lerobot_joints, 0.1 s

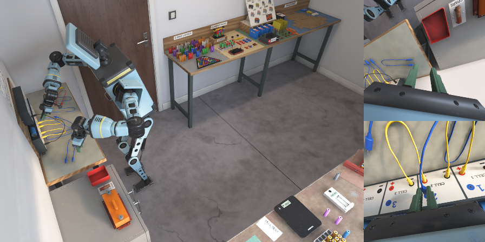R joints 113 39 -117 106 48 -58 85, 571 -198 112, 58 0 -82, 0 100 -1, 11. L joints 127 81 -104 120 95 -78 1, 417 377 233, 20 -16 -97, 61 79 0, 30. Torso joints 475. Base. Camera 435 1616 1432, -37 -63 -68, -85 52 -2
{"right_j1.pos": 112.6, "right_j2.pos": 39.4, "right_j3.pos": -117.1, "right_j4.pos": 106.4, "right_j5.pos": 48.1, "right_j6.pos": -57.5, "right_j7.pos": 85.4, "right_grip.pos": 10, "left_j1.pos": 127.1, "left_j2.pos": 81.1, "left_j3.pos": -104.4, "left_j4.pos": 119.6, "left_j5.pos": 95.2, "left_j6.pos": -78.0, "left_j7.pos": 0.7, "left_grip.pos": 27, "t1.pos": 474.6, "forward.pos": 0.0, "left.pos": 0.0, "turn_left.pos": 0.0}

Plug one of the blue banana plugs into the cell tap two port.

{"right_j1.pos": 112.3, "right_j2.pos": 38.7, "right_j3.pos": -116.8, "right_j4.pos": 104.8, "right_j5.pos": 48.7, "right_j6.pos": -57.1, "right_j7.pos": 84.8, "right_grip.pos": 0, "left_j1.pos": 127.1, "left_j2.pos": 81.1, "left_j3.pos": -104.4, "left_j4.pos": 119.6, "left_j5.pos": 95.2, "left_j6.pos": -78.0, "left_j7.pos": 0.7, "left_grip.pos": 27, "t1.pos": 474.6, "forward.pos": 0.1, "left.pos": 0.0, "turn_left.pos": 0.0}
